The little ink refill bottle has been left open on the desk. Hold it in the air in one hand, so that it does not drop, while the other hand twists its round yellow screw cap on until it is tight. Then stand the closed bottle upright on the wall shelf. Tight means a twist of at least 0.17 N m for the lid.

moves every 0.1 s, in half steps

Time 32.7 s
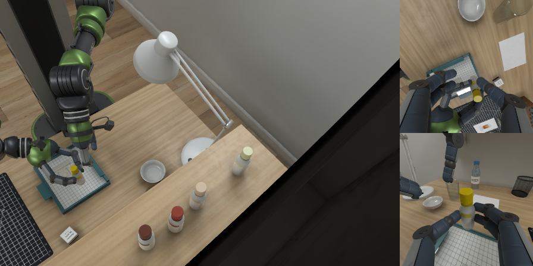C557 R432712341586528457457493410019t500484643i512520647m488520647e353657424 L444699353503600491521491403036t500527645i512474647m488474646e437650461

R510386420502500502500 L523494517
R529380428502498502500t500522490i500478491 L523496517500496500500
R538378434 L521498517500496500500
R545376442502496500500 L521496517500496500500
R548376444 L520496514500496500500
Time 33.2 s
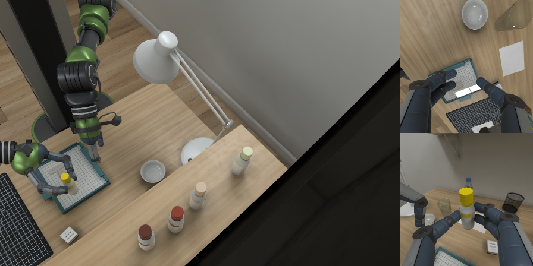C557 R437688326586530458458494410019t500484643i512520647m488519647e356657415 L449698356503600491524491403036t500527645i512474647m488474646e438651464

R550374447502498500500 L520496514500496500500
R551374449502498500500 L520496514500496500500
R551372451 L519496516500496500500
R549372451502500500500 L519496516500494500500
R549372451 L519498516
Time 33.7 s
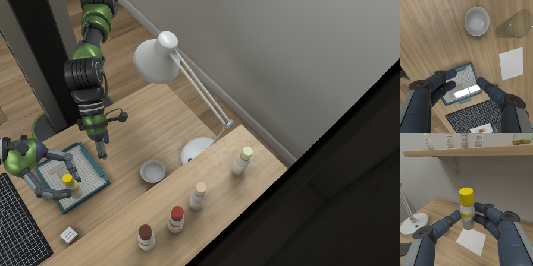C557 R448662315586531460459495409019t500484643i512520647m488519647e361654402 L453698358503600492527491404036t500527645i512474647m488474646e439652466

R547374450502502500500 L519498516500494500500
R549374449502502500500 L519498516500494500500
R552376447502504500500 L519496516500494500500
R556380444502504500500 L521496517
R562390437502506500500 L523496517500496500500
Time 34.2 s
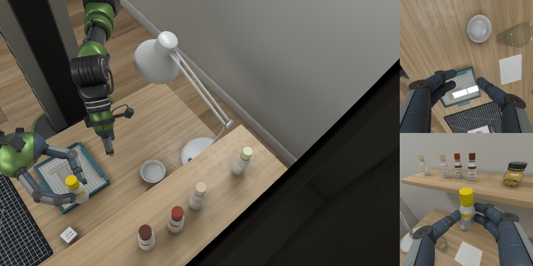C557 R458637303585533459457496410019t500484643i512520647m488519647e370646385 L457697361503600492531491405036t500527645i512474647m488474646e439652468

R569412432502508500500 L523496517
R572440429502510500500 L521496517500500498500
R567470434502510500500 L520496514
R556490444500508500500 L516498511502502498500
R541502461500506502500 L511498508502502500500
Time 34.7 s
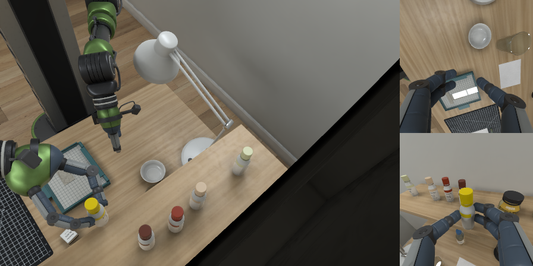C557 R472625289582534455453498412019t500484643i512520647m488519647e380635371 L461697364504600492531492405036t500527645i512474647m488474646e440653470

R528504475500506502500 L507498507
R515502489 L503496505500502500500
hold
hold
hold
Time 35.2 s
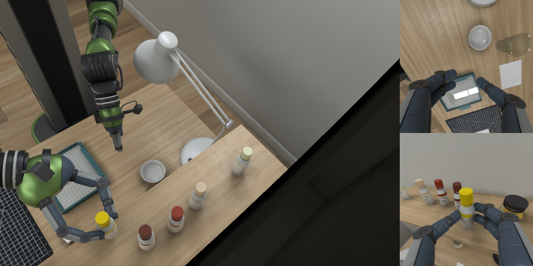C557 R476626285581534452450497413019t500484643i512520647m488519647e383632369 L462697364504600493530492405036t500527645i512474647m488474646e440653470

hold
hold
Rt500521490i500478490m500480492
hold
hold
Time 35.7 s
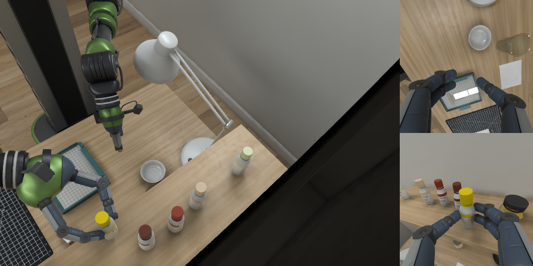C557 R476626285581534452450497413019t500484643i512520647m488519647e383632369 L462697364504600493530492405036t500527645i512474647m488474646e440653470

hold
hold
hold
hold
R502498502
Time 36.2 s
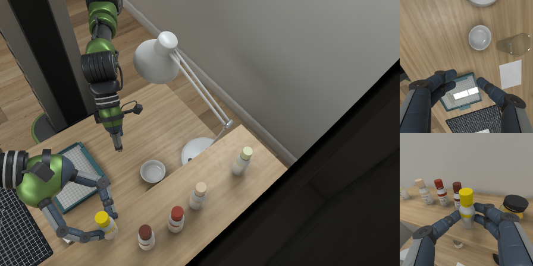C557 R476626285581534452450497413019t500484643i512520647m488519647e383632369 L462697364504600493530492405036t500527645i512474647m488474646e440653470

R504500499
R509504494
R510508492502500502500
R510512492
R507514493
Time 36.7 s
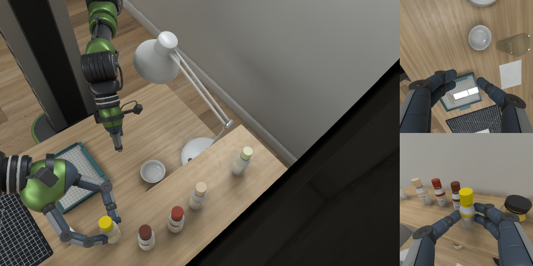C557 R478628283581535453450497413019t500484643i512520647m488519647e384631368 L462697364504600493530492405036t500527645i512474647m488474646e440653470

R505514497
R502512498
hold
R500504502
hold
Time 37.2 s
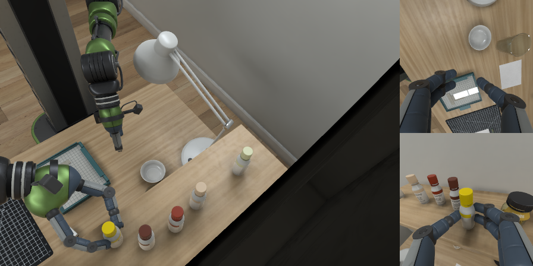C557 R478630282581536453450497413019t500484643i512520647m488519647e384630368 L462697364504600493530492405036t500527645i512474647m488474646e440653470

hold
hold
hold
Rt500511496i500488496m500490497
Rt500499500i500499500m500499500
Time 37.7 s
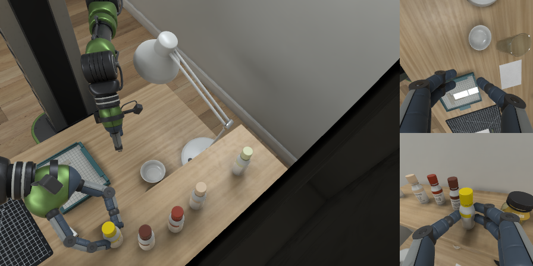C557 R478631282581536453450497413019t500484644i512520647m488520647e384630368 L462697364504600493530492405036t500527645i512474647m488474646e440653470

Rt500499500i500501500m500501500
Rt500498500i500503500m500503500
Rt500497500i500504500m500504500
R501498504t500493501i500506500m500506500
Rt500493501i500504500
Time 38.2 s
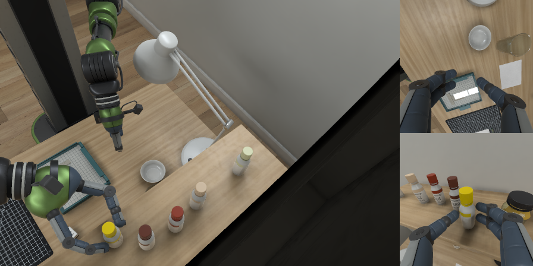C557 R478631282581536453450497413032t500477644i512526647m488525647e384630368 L462697364504600493530492405036t500527645i512474647m488474646e440653470

Rt500494501
hold
hold
R497498504t500493501i500506500m500506500
R493496507
R483496513t500495500
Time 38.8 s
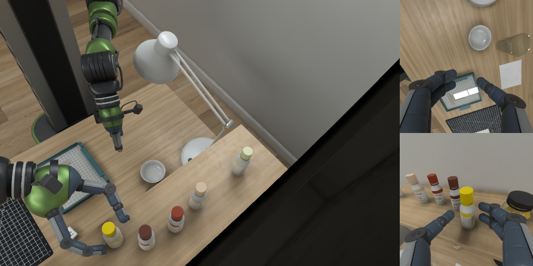C557 R478631283581536453450497413046t500468646i512531647m488531647e384631368 L462697364504600493530492405036t500527645i512474647m488474646e440653470

R474494519
R462492527
R450488533
R443484539
R439482541
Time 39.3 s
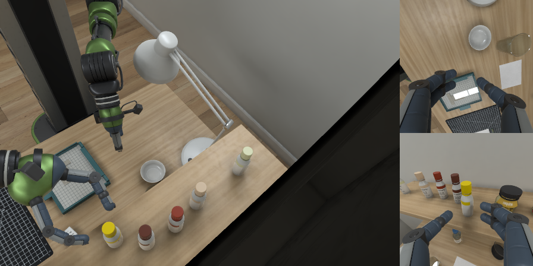C557 R470629287580536453450497413050t500466645i512533647m488533647e379636372 L462697364504600493530492405036t500527645i512474647m488474646e440653470

R441482539
R450482533
R462484525
R474488519
R483490513
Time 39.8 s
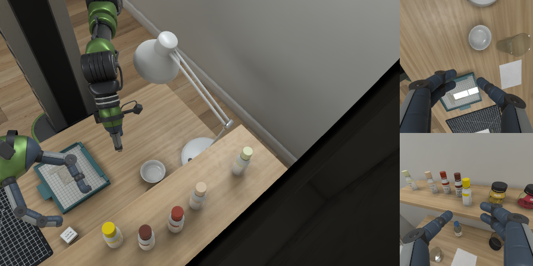C557 R460626293581536453450497413050t500466645i512533647m488533647e374641377 L462697364504600493530492405036t500527645i512474647m488474646e440653470

hold
hold
R499498504
hold
hold
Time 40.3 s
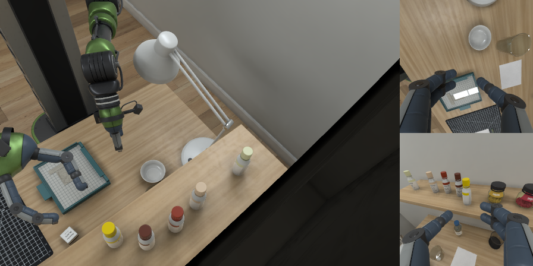C557 R459626294581536453450497413050t500466645i512533647m488533647e373641377 L462697364504600493530492405036t500527645i512474647m488474646e440653470

hold
hold
hold
hold
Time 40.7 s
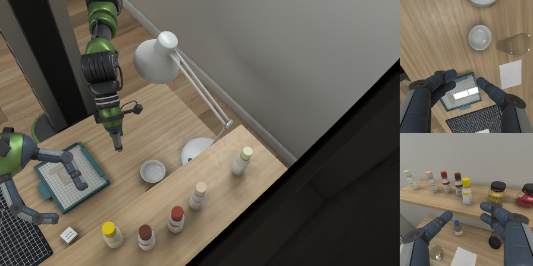C557 R459626294581536453450497413050t500466645i512533647m488533647e373641377 L462697364504600493530492405036t500527645i512474647m488474646e440653470

hold
hold
hold
hold
hold
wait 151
done
